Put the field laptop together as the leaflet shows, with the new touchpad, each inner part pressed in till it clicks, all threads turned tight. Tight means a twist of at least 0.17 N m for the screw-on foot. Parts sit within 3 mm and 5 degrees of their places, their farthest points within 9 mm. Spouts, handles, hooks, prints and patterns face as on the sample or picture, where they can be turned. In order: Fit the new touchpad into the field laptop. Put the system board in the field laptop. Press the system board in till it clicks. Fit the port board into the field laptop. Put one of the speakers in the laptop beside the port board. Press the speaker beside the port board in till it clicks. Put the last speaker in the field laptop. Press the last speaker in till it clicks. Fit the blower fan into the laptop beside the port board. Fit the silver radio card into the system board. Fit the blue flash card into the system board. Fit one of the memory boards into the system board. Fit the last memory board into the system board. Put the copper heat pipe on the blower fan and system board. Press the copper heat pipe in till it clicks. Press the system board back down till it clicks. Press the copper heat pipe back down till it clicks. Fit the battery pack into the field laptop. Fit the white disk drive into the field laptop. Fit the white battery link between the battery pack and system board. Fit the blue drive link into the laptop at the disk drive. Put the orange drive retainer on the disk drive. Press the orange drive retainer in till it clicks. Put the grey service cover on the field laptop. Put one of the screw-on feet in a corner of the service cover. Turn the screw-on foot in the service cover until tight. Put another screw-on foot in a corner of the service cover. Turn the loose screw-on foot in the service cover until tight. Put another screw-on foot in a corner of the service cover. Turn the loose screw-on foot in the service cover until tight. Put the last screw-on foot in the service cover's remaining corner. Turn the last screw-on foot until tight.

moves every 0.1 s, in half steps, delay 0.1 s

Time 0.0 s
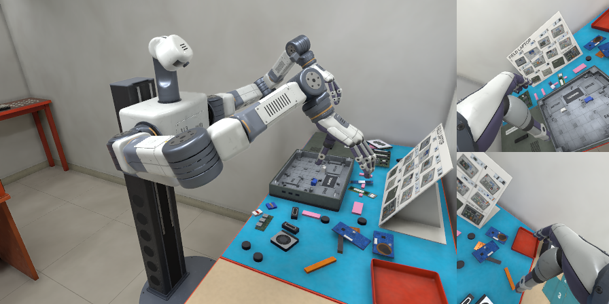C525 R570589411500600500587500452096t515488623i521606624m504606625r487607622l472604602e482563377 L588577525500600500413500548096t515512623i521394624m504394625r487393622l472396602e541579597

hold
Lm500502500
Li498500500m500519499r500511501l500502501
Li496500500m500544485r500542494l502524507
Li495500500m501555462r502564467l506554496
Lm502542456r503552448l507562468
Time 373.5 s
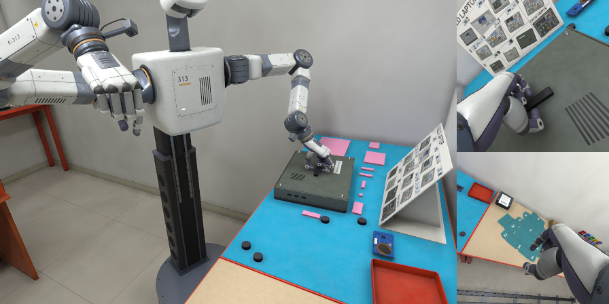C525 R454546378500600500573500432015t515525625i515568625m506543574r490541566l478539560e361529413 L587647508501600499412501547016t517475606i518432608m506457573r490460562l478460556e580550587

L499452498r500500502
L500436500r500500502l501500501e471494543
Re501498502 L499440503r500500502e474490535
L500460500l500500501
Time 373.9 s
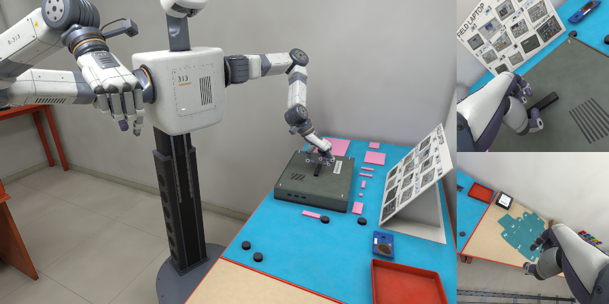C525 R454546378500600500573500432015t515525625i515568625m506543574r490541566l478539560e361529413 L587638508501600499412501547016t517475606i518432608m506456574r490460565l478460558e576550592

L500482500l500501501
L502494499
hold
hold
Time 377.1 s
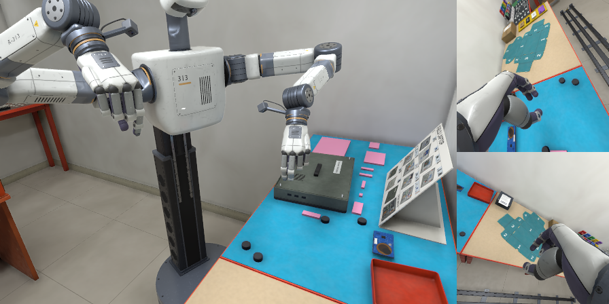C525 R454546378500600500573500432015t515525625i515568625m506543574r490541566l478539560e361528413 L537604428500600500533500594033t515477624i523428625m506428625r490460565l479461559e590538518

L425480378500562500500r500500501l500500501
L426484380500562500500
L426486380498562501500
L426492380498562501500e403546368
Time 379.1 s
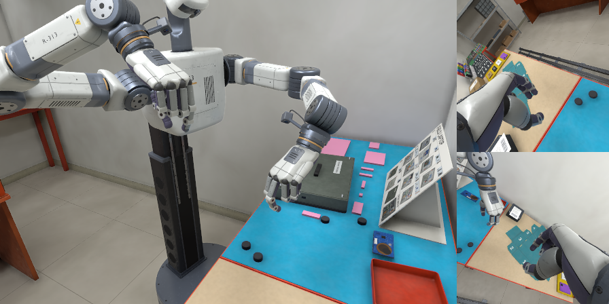C525 R479546380500600500584500446015t515525625i515568625m506543574r490541566l478539560e379528400 L534602396500600500581500558038t515480624i524426625m506427625r490460566l479461560e561551486

B500500577
B500500578
B500500576
B500500571
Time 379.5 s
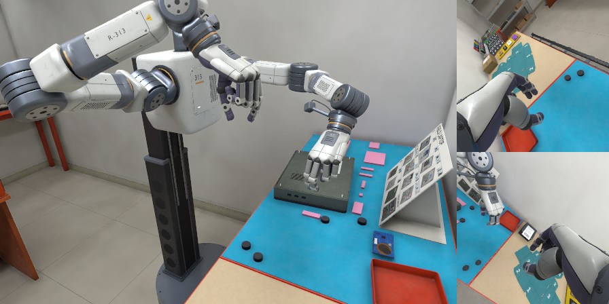C525 R514546392500600500595500469015t515525625i515568625m506543574r490541566l478539560e415528385 L562602420500600500564500577038t515480624i524426625m506427625r490460566l479461560e567551517

B500500563
B500500553
B500500542
B500500529
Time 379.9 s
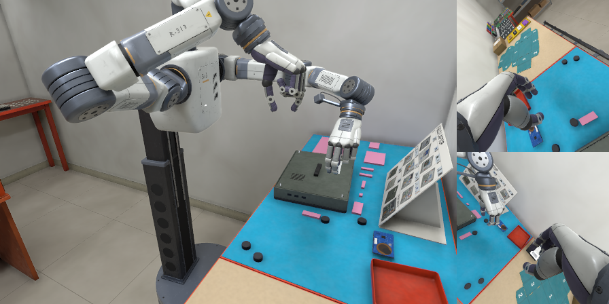C525 R534546403500600500599500485015t515525625i515568625m506543574r490541566l478539560e437528380 L577602439500600500551501586038t515480624i524426625m506427625r490460566l479461560e566552535

B500500515
hold
hold
hold
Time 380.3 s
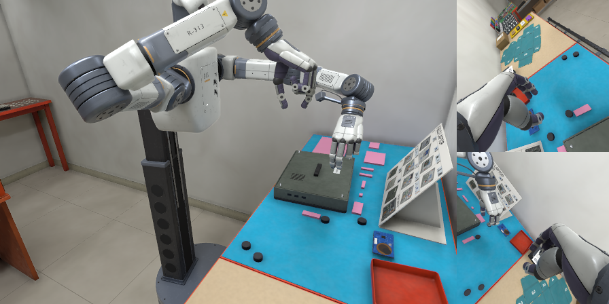C525 R536546405500600500599500487015t515525625i515568625m506543574r490541566l478539560e441529380 L579602443500600500549500587038t515480624i524426625m506427625r490460566l479461560e565552538

hold
hold
hold
R500508500e500508500 L500508500e500508500
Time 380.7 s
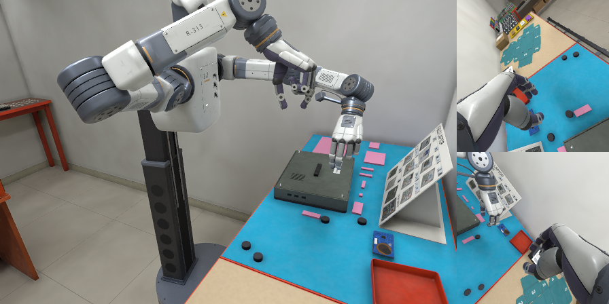C525 R536546405500600500599500487015t515525625i515568625m506543574r490541566l478539560e441529380 L579602443500600500549500587038t515480624i524426625m506427625r490460566l479461560e565551538

R499524498e500522500 L499522498e500524500
R499540498e500538500 L500540500e500540500
R502552499e499548498 L500554500e500550500
R502552499e499548498 L500552500e500546500
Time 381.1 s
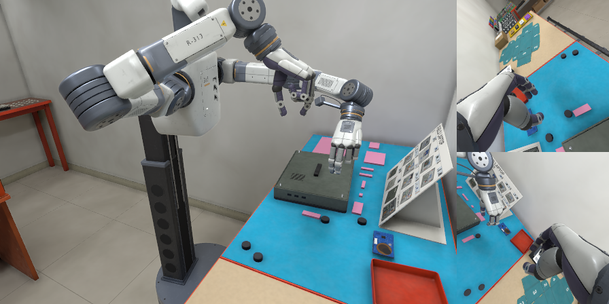C525 R536552405500600500599500487015t515525625i515568625m506543574r490541566l478539560e441535380 L579608443500600500549500587038t515480624i524426625m506427625r490460566l479461560e565558538

R500548500e498544501 L500546500e500542500
R498544501e498544501 L500544500e500544500
R498544501e500546500 L500546500e500548500
R500546500e502546499 L500546500e500546500
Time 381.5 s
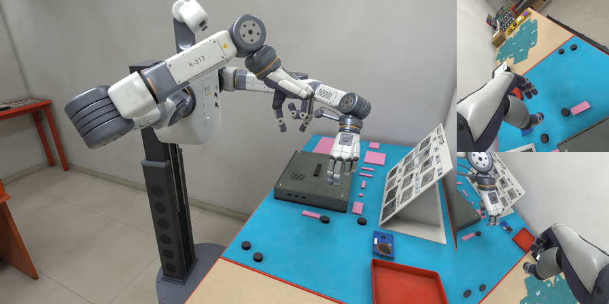C525 R536560405500600500599500487015t515525625i515568625m506543574r490541566l478539560e440541380 L579617443500600500549500587038t515480624i524426625m506427625r490460566l479461560e565564538

R502542499e500542500 L500540500e500540500
R500542500e500542500 L500540500e500542500
R498540501e500542500 L500540500e500542500
R498540501e500540500 L500540500e500540500
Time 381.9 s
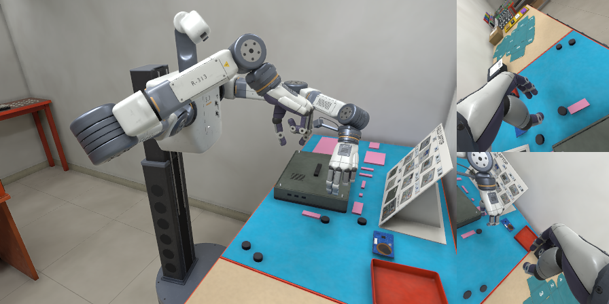C525 R536570405500600500599500487015t515525625i515568625m506543574r490541566l478539560e440552380 L579626443500600500549500587038t515480624i524426625m506427625r490460566l479461560e565575538

R500538500e500538500 L500538500e500538500
R502530499e503534501 L500530500e500532500
R500516500e503524501 L500518500e500522500
hold
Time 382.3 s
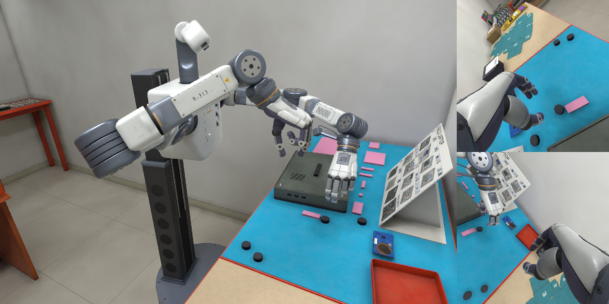C525 R536576405500600500599500487015t515525625i515568625m506543574r490541566l478539560e441558380 L579632442500600500549500587038t515480624i524426625m506427625r490460566l479461560e565581538

hold
hold
hold
hold
L504552505
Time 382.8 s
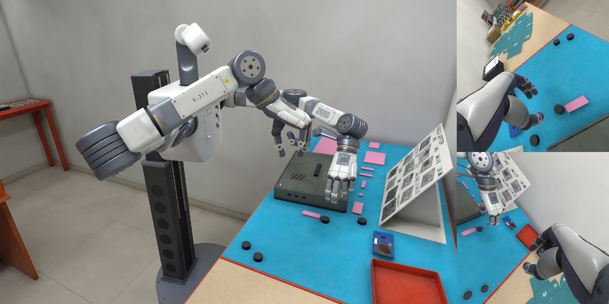C525 R536575405500600500599500487015t515525625i515568625m506543574r490541566l478539560e441558380 L579632443500600500549500587038t515480624i524426625m506427625r490460566l479461560e565581538

L506592508500498500500
L506588508
hold
L500506500
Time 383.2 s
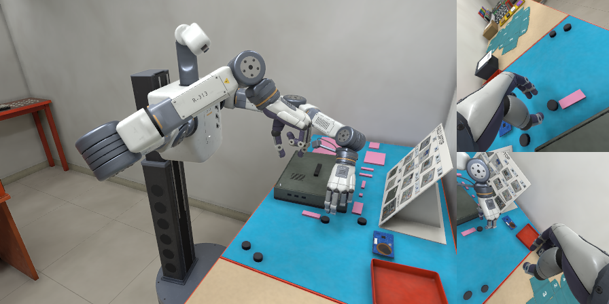C525 R537576405500600500599500487015t515525625i515568625m506543574r490541566l478539560e441558380 L580645444499600500548500588038t515480624i524426625m506427625r490460566l479461560e565589538

R498500501
hold
hold
hold
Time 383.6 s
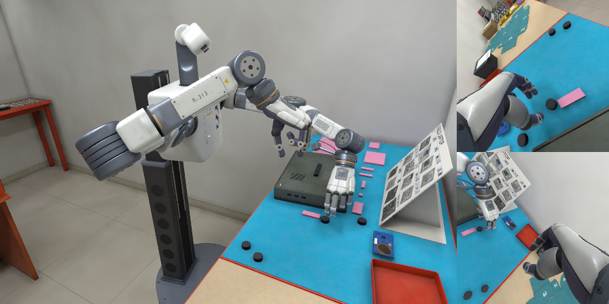C525 R536575405500600500599500487015t515525625i515568625m506543574r490541566l478539560e441558380 L580645444500600500548500588038t515480624i524426625m506427625r490460566l479461560e565589538

L502500499
L502500499
hold
hold
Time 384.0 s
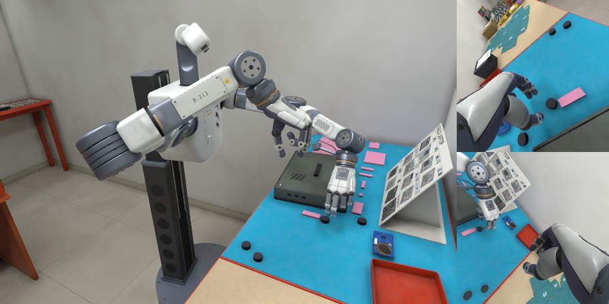C525 R536576405500600500599500487015t515525625i515568625m506543574r490541566l478539560e441558380 L580645444500600500548500588038t515480624i524426625m506427625r490460566l479461560e564589538

L491518504
L482534508
L476550510502500499500e503518516
L480550509e502514510
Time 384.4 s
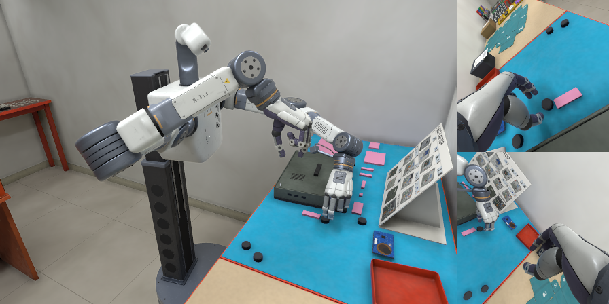C525 R536576405500600500599500487015t515525625i515568625m506543574r490541566l478539560e441559380 L577650445500600500548500588038t515480624i524426625m506427625r490460566l479461560e565592540

L487540506e500514504
L495524502
L498512501
hold
